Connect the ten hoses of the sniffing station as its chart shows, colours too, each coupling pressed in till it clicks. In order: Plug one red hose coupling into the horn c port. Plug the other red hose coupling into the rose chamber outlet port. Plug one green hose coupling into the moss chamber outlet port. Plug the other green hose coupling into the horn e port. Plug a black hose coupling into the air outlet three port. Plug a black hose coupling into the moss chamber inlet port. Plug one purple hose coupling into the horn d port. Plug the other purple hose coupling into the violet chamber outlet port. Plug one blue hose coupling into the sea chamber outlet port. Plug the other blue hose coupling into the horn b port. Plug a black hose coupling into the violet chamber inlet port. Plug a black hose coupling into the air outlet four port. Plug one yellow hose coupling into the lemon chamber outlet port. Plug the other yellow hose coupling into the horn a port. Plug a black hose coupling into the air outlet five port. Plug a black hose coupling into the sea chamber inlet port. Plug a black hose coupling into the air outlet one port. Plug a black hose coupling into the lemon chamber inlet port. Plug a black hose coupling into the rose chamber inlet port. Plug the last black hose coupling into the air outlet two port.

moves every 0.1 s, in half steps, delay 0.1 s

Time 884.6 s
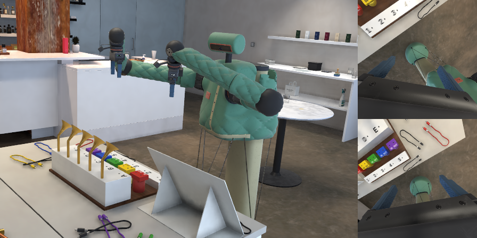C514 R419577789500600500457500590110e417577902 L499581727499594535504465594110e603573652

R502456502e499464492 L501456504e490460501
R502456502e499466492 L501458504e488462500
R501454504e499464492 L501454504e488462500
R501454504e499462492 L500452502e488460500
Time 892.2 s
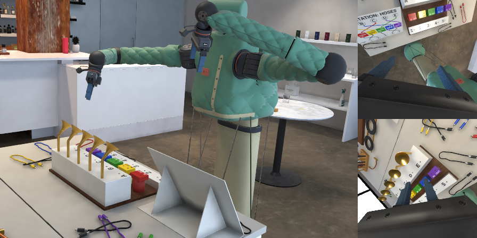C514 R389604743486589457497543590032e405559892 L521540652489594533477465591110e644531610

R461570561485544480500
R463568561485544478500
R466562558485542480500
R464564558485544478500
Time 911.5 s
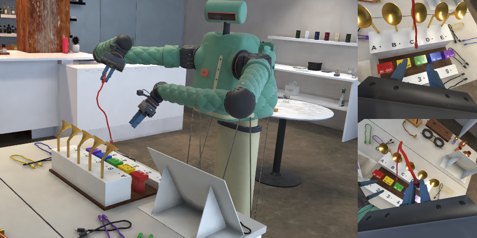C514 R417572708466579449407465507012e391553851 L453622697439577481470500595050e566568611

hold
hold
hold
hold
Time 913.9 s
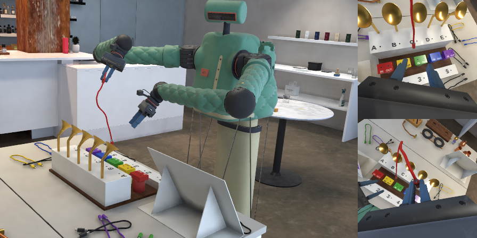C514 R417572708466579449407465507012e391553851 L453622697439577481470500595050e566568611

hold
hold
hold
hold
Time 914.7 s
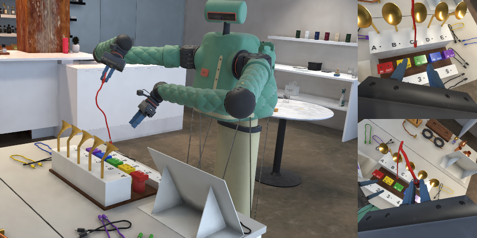C514 R417572708466579449407465507012e391553851 L453622697439577481470500595050e566568611

hold
hold
hold
hold
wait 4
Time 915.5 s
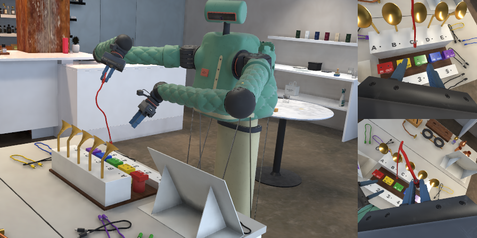C514 R417572708466579449407465507012e391553851 L453622697439577481470500595050e566568611

hold
hold
hold
hold
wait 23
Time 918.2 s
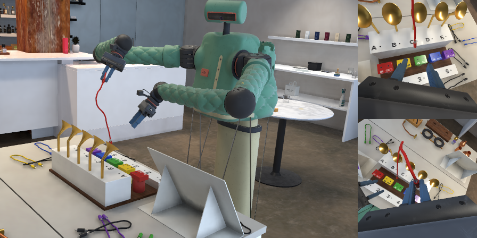C514 R417572708466579449407465507012e391553851 L453622697439577481470500595050e566568611

L500502498502500500500
L495510495504500499500
L487520490506500497500
L482530487509502495500
L474542482513502496500
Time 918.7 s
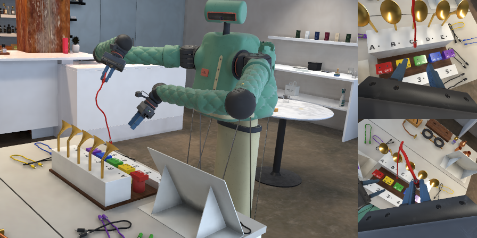C514 R417572708466579449407465507012e391553851 L451624696440578483470498595050e566569611

L467550477517500494500
L463552475517500492500
L465546479515502494500e493514505
L464540481513502496500
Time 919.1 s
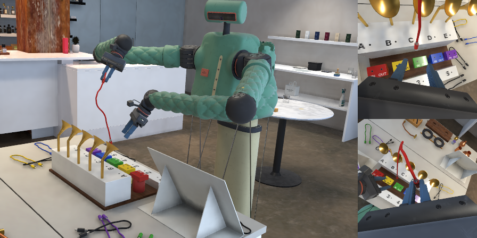C514 R417572708466579449407465507012e391553851 L444634692443582491470489595050e567574612

L464530481510502497500
L462522483506500497500
L464512485
L469504490502500500500
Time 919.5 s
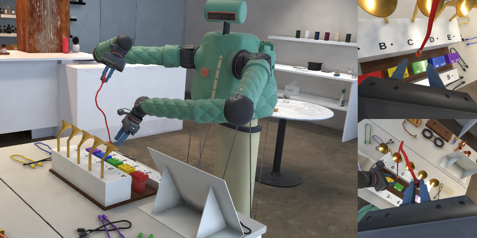C514 R417572708466579449407465507012e391553852 L436642688446584498471483594050e565575613

L477500493
L487498494
L492498497
hold
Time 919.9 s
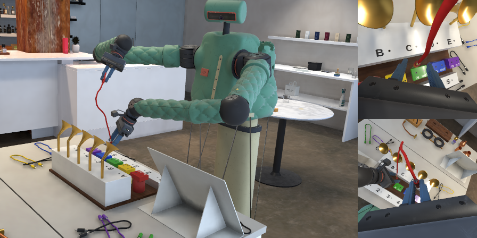C514 R417572708466579449407465507012e391553851 L430643686446584499471482594050e561576614

hold
hold
hold
hold
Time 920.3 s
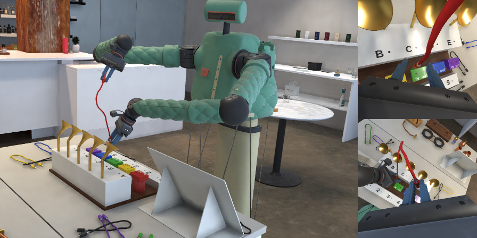C514 R417572708466579449407465507012e391553851 L430643686446584499471482594050e561576614

hold
hold
hold
hold
hold
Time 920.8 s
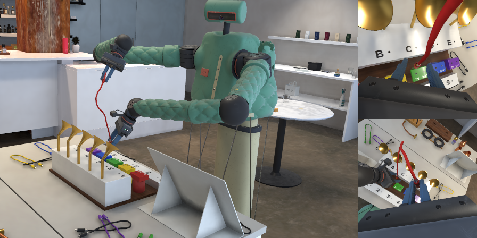C514 R417572708466579449407465507012e391553852 L430643686446584499471482594050e561576614

hold
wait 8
L502496500500500500460
L502498500500500500460
L502498500500500500460
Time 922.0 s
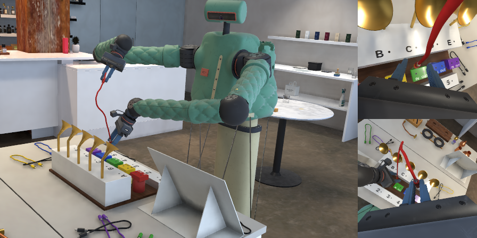C514 R417572708466579449407465507012e391553852 L430643686446584499471482594050e561576614

L504498501500500500467
hold
hold
hold
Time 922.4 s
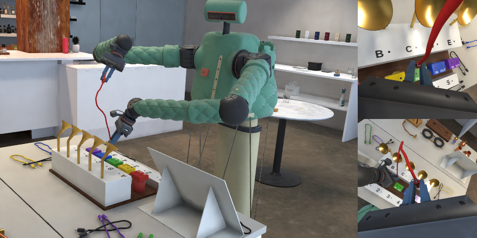C514 R417572708466579449407465507012e391553852 L430643686446584499471482594013e561576614

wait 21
R504506499498500498500 L504496499
R503516496496500497500 L506498497498500502500
R501536492493500495500 L511500495495500503500
R502554488489500494500 L513502494495502503500
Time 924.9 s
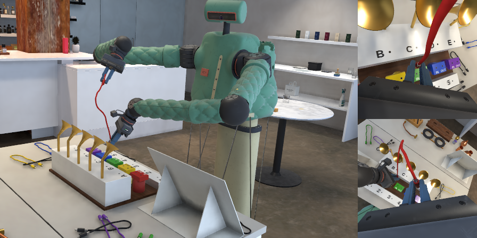C514 R416575708467578447406466508012e391554852 L430643685446584498471483594013e561576614

R502578484485500492500 L515502492495502503500
R502594482481500489500e511560522 L518502490494502503500
R502600482480500487500e513560524 L519502491493502505500
R502602482480498485500 L522502489491504505500
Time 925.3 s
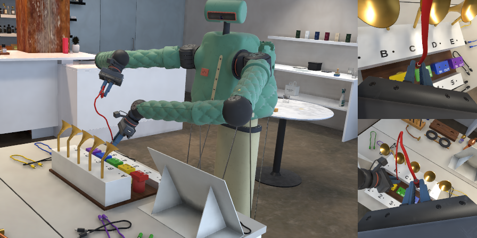C514 R416592704472574439404474511012e393563856 L433644683443582495472486595013e564576613

R502600482480498485500 L522506489491504505500
R501600482482500485500 L522504489491502505500
R501600482482500487500 L522504489493502505500
R501598480482498487500 L522502489493502505500
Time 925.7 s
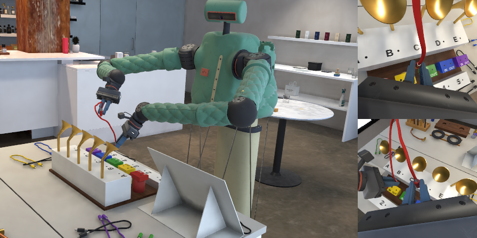C514 R416613701480568430402486514012e396575861 L437645681441580492475491596013e568577612

R501594478482498487500 L520504487491502505500
R499592476484498488500 L520504489491502505500
R498582467487498490500 L519502491493502505500
R498570459491500493500 L519502491493502505500
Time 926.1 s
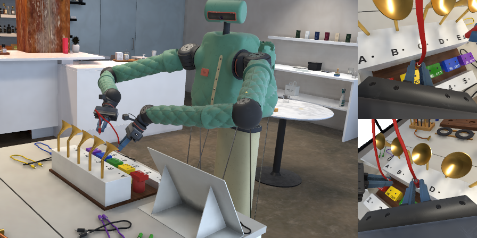C514 R415633696487561422401496513012e400588863 L440647679438577489477496597013e573578611

R497560451495500495500 L518502490494502503500
R497552449 L515502492494502503500
R496540455 L511500495
R498528467 L508500497
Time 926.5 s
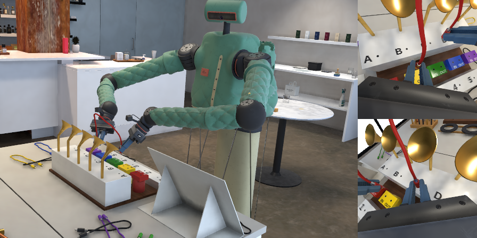C514 R414646686490558420401500513012e401597855 L443647677436575486478499598013e576579610

R501516482
R501508490
hold
R502498498
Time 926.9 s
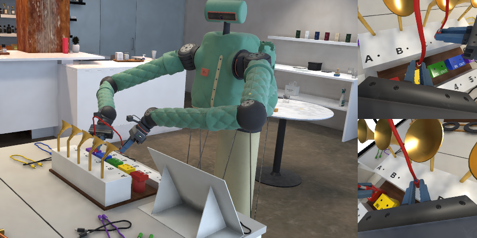C514 R413650682489558420401500513012e402601851 L444648677436575486478499598013e577579610

hold
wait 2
R504508501
R504518501
R504524501498500500500
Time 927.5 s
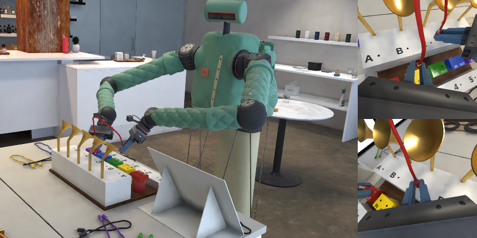C514 R413651682489559420401500513012e402601850 L444648677436575486478499598013e577579610

R502522500
R504516503
hold
hold
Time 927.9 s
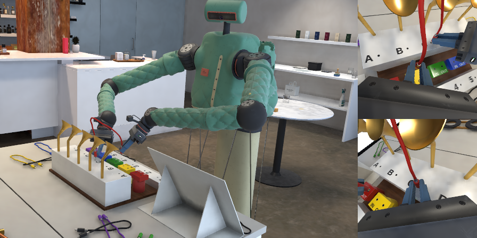C514 R414655682490558419401500513012e403604850 L444648677436575486478499598013e577579610

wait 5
R502500500
R500504500
R500506500
R502506500
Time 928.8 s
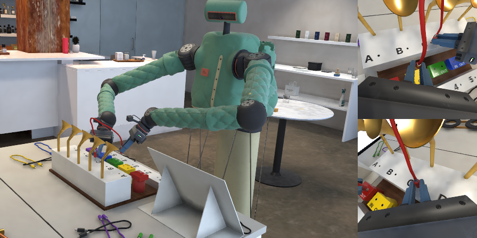C514 R413656682489558419401500513012e404605851 L444648677436575486478499598013e577579610

R504508501
R504508501e498500486
R504508501
R504510501
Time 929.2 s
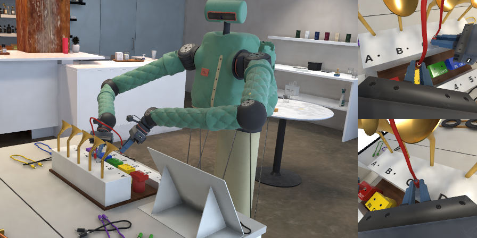C514 R413658682489557419401500513012e404605850 L444648677436575486478499598013e577579610

R504514503502502498500
R502514502
R502516502
R504518503
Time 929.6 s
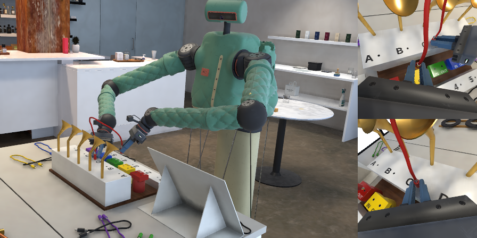C514 R413659682489557418401501514012e404606850 L444648677436575486478499598013e577579610

R504510503
R504502503
R504498503
R504496503
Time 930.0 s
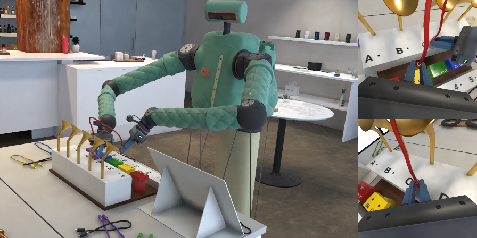C514 R413660682489557419401500514012e404606850 L444648677436575486478499598013e577579610

hold
R504498503
hold
hold
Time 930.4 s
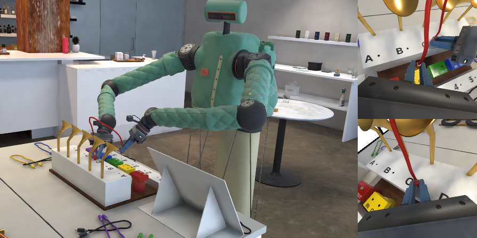C514 R413660682489558419401500514012e404606850 L444648677436575486478499598013e577579610

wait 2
R502498502500500500514
R504498503500500500511
R503496505 L504496501
R503488505 L512498498
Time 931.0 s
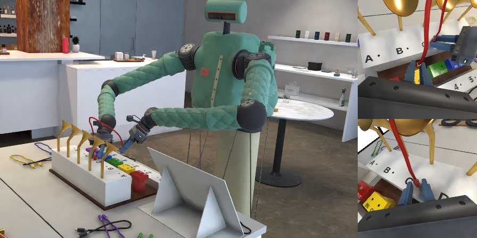C514 R413660682489557419401500514026e404606850 L444648677436575486478499598013e577579610

R503480506 L523498495
R505470509 L544500490
R506462513 L563500485
R506452517 L581500481
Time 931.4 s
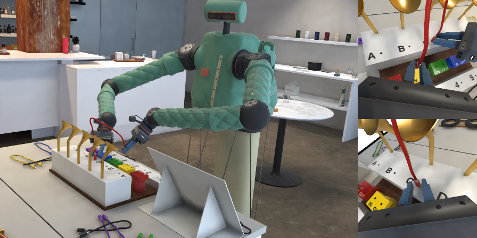C514 R413657683489558419401501514023e404604852 L448648676436575486478499598013e582579609

R507444521 L592502478
R506444529 L586504478e580488491
R507448535 L570510479498502500500
R510448546 L541516480
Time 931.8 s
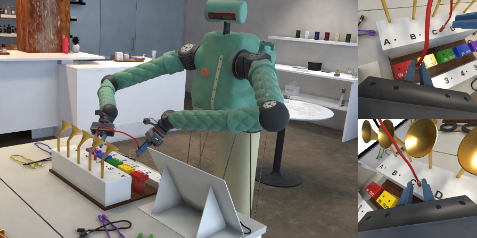C514 R414646688489558419401500514023e402599857 L465649671435575486478499598013e599577607

R514448557 L515524482
R524448562 L488530484
R534446563 L471536488
R544446561 L465532491
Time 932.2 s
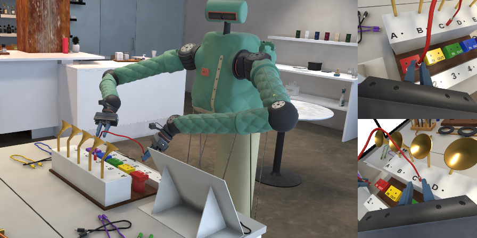C514 R417636699489558419401500514023e402592867 L469653667436575486479500598013e605578607

R549448555 L473526494
R550452547 L482516496
R543460536 L492510497
R535470525 L496504499
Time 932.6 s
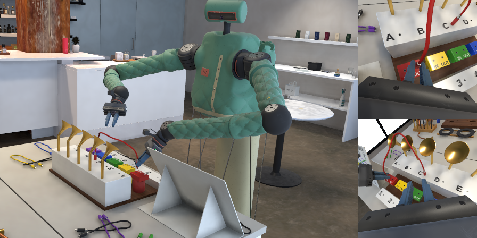C514 R426626710489558419401500514023e404586877 L463660666436575486479500598013e600581608

R522482515
R511490508
hold
hold
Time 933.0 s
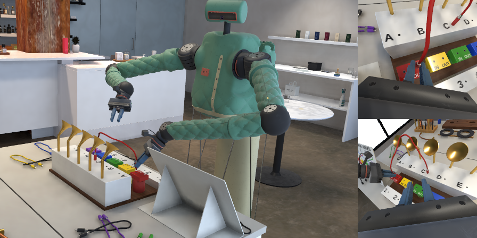C514 R430622714489558419401500514023e405584880 L462660666436575486479500598013e599582608

hold
L504498501500500502500
L504502501501500506500
L504506501501500508500
L502506500499500508500
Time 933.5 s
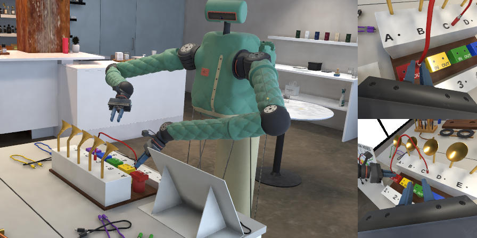C514 R430622714489558419401501514023e405584880 L462661666435574486479500598013e600583608

L502506500499498506500
L502508500
L502508500500500502500
L502508500
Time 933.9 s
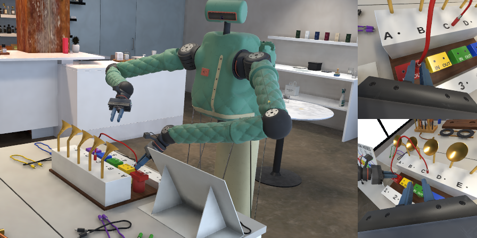C514 R430622714489558419401501514023e405584880 L462663666432572485478499598013e601586609

L504508501
L502508500
L502510500
L502512500
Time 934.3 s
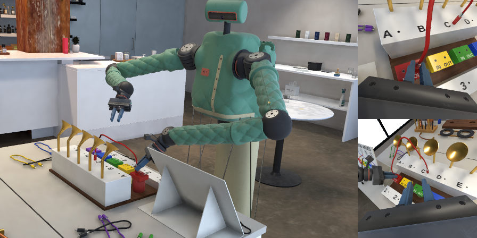C514 R430622714489558419401500514023e405584880 L462664666431571485478499598013e602587609

L502514500
L500518500
L500512500
L502498500500500500500
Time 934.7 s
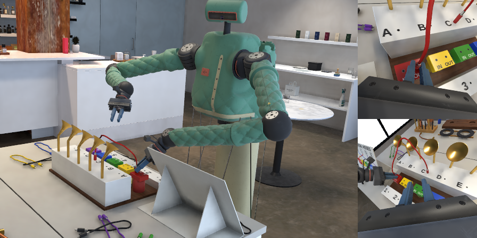C514 R430622714489558419401501514023e405584880 L462666666431571485478499598013e602588610

hold
hold
hold
hold
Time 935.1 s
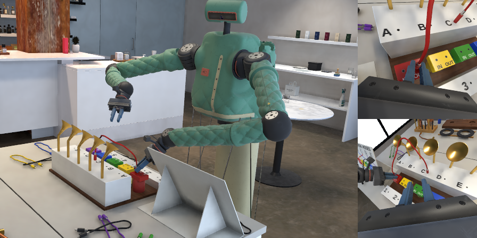C514 R430622714489558419401501514023e405584880 L462666666431571485478499598013e602588610

hold
L502498500500500500500
L502498500500500500515
L502498500500500500510
L502496500
